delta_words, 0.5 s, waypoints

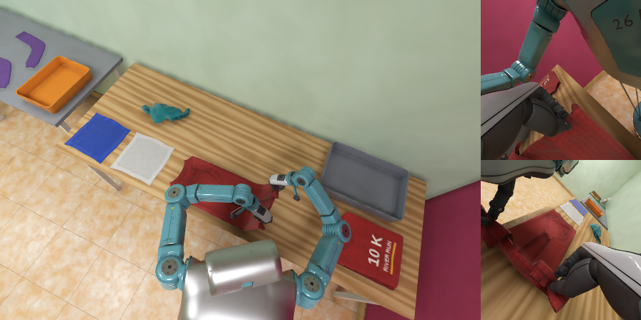R 263 1117 397, 10 99 -5, -90 12 41, 2, tips 14 33 125, 21 50 126, 1 51 125. L 190 1117 236, 10 99 -5, -90 11 41, 2, tips 14 -35 125, 20 -52 126, 6 -53 125. Base. Camera 1296, 7 90 44, 100 -8 0

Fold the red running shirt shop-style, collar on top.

R left 42 up 41 away 20 tipnear 1 tipright 2 close 2t505534486i497478490m504488494 L left 42 up 41 away 20 tipnear 1 tipright 3 close 2t504468485i499522489m499508495 B500500500
